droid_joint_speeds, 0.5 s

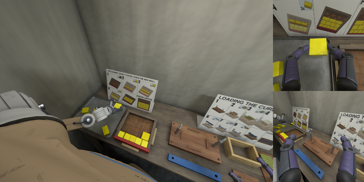R joints -17 31 23 102 -63 21 110, 359 -274 259, 63 77 -14, 77 -63 -1, 126, tips 0 -74 146, 0 74 147. L joints -14 42 -25 100 16 -38 139, 394 430 85, 73 20 -66, 26 -97 0, 45, tips 0 30 146, 0 -32 146. Torso joints 678. Base. Head 33 45. Camera 81 44 731, 59 39 -71, 55 -84 0

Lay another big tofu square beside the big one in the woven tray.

[0.00, 0.00, 0.00, 0.00, 0.00, 0.00, 0.00, 0.00, 0.000, 0.000, 0.000, 0.000, 0.000, 0.000, -0.04, 0.29, -0.02, 0.03, -0.45, 0.50, 0.02, 0.76, 0.000, 0.000, 0.000, 0.000, 0.000, 0.000, 0.000, 0.000, 0.000, 0.000, 0.00, 0.00]
